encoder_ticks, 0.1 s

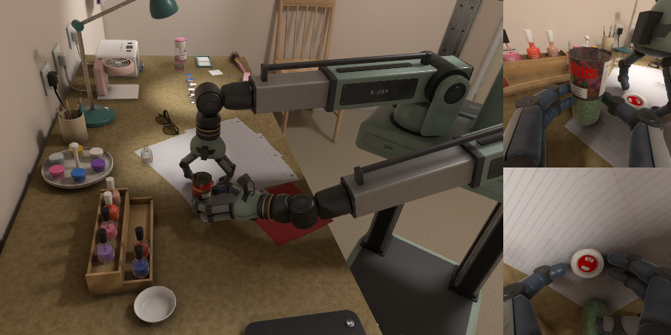R joints 45 85 157 0 -86 -160, 460 -573 11, 0 1 -100, -43 90 1, 54, tips 0 -36 134, 12 35 135, -12 35 135. L joints -45 72 244 95 -31 -13, 547 -513 44, 22 -95 -22, -97 -22 0, 39, tips 0 28 145, 12 -28 146, -12 -27 146. Torso joints 544. Camera 1099 -67 656, -70 -41 -58, -55 83 8
2555,3019,157,2050,1075,224,54,0,-36,134,12,35,135,-12,35,135,1532,2868,244,3126,1696,1896,39,0,28,145,12,-28,146,-12,-27,146,544

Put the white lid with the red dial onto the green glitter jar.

2554,3016,157,2050,1078,225,55,0,-36,134,12,36,135,-12,36,135,1532,2868,244,3127,1696,1895,24,0,-3,131,12,-2,137,-12,-3,137,544
